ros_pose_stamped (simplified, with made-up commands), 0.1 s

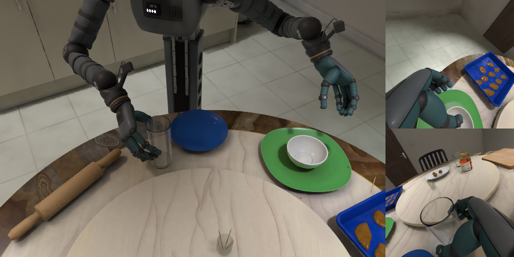R 447 96 88, -9 83 -56, 99 11 0, 70, tips 15 6 124, 21 90 125, 4 91 125, -12 91 122, -28 95 107. L 275 533 163, 79 3 -61, 27 -91 31, 60, tips 15 -9 124, 21 -84 126, 4 -84 125, -13 -84 122, -28 -87 109. Camera 1016 344 745, -68 -19 -71, -27 96 0
right_pose: {position: {x: 0.4467, y: 0.0955, z: 0.0882}, orientation: {x: -0.589, y: -0.657, z: -0.316, w: 0.348}}
right_gripper: {position: 0.0696}
right_thumb: {thumb_x: 0.0152, thumb_y: 0.0055, thumb_z: 0.1242}
right_index: {index_x: 0.0209, index_y: 0.0896, index_z: 0.1254}
right_middle: {middle_x: 0.0041, middle_y: 0.0907, middle_z: 0.1252}
right_ring: {ring_x: -0.0124, ring_y: 0.0906, ring_z: 0.1216}
right_little: {little_x: -0.0281, little_y: 0.0951, little_z: 0.1069}
left_pose: {position: {x: 0.2753, y: 0.5332, z: 0.1631}, orientation: {x: 0.875, y: 0.193, z: 0.436, w: 0.078}}
left_gripper: {position: 0.0602}
left_thumb: {thumb_x: 0.0153, thumb_y: -0.0089, thumb_z: 0.1242}
left_index: {index_x: 0.0211, index_y: -0.0842, index_z: 0.1256}
left_middle: {middle_x: 0.0040, middle_y: -0.0839, middle_z: 0.1254}
left_ring: {ring_x: -0.0128, ring_y: -0.0844, ring_z: 0.1216}
left_little: {little_x: -0.0276, little_y: -0.0867, little_z: 0.1090}

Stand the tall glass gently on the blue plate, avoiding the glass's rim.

right_pose: {position: {x: 0.4467, y: 0.0952, z: 0.0887}, orientation: {x: -0.589, y: -0.657, z: -0.316, w: 0.348}}
right_gripper: {position: 0.0605}
right_thumb: {thumb_x: 0.0152, thumb_y: 0.0099, thumb_z: 0.1242}
right_index: {index_x: 0.0209, index_y: 0.0846, index_z: 0.1254}
right_middle: {middle_x: 0.0041, middle_y: 0.0857, middle_z: 0.1252}
right_ring: {ring_x: -0.0124, ring_y: 0.0856, ring_z: 0.1216}
right_little: {little_x: -0.0271, little_y: 0.0921, little_z: 0.1079}
left_gripper: {position: 0.0603}
left_thumb: {thumb_x: 0.0154, thumb_y: -0.0090, thumb_z: 0.1242}
left_index: {index_x: 0.0212, index_y: -0.0846, index_z: 0.1255}
left_middle: {middle_x: 0.0041, middle_y: -0.0840, middle_z: 0.1254}
left_ring: {ring_x: -0.0128, ring_y: -0.0846, ring_z: 0.1217}
left_little: {little_x: -0.0277, little_y: -0.0864, little_z: 0.1088}
